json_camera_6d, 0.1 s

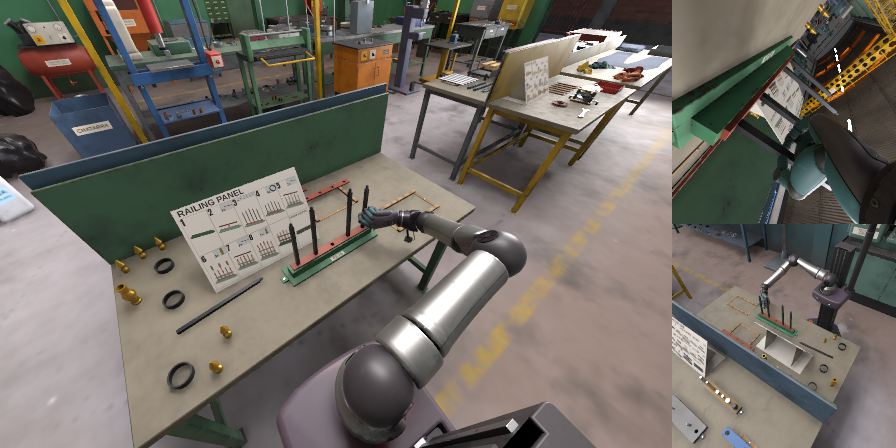R 101 -51 930, -63 -53 56, -77 46 -43, 0, tips 18 35 107, 19 57 109, 5 40 64, -10 43 56, -22 42 51. Base. Head -31 45. Camera 753, 0 -71 -71
{"arm": {"position": [0.101, -0.051, 0.930], "rotation": [0.030, 0.710, 0.703, -0.772, 0.463, -0.435], "gripper": 0.000, "thumb": [0.018, 0.035, 0.107], "index": [0.019, 0.057, 0.109], "middle": [0.005, 0.040, 0.064], "ring": [-0.010, 0.043, 0.056], "little": [-0.022, 0.042, 0.051]}, "base": [0.000, 0.000, 0.000], "head": [-0.542, 0.784]}

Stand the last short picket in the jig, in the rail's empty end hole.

{"arm": {"position": [0.101, -0.049, 0.933], "rotation": [0.031, 0.711, 0.702, -0.772, 0.463, -0.435], "gripper": 0.000, "thumb": [0.021, 0.057, 0.092], "index": [0.024, 0.035, 0.092], "middle": [0.006, 0.040, 0.064], "ring": [-0.010, 0.044, 0.055], "little": [-0.022, 0.042, 0.051]}, "base": [0.000, 0.000, 0.000], "head": [-0.541, 0.785]}
